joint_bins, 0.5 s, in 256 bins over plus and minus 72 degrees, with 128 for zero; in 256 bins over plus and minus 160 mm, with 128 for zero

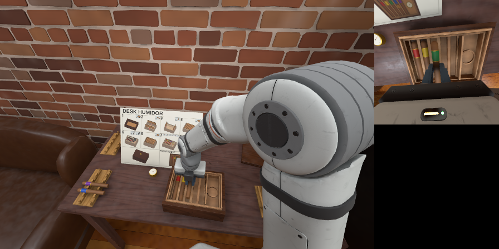R joints -43 15 129 0 36 36, 346 266 111, 0 0 -100, 13 -99 0, 16. Torso joints 445. Base. Camera 5 175 707, 74 22 -64, 29 -96 0

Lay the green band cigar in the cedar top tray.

128 131 129 128 124 128 23 128 128 128 128
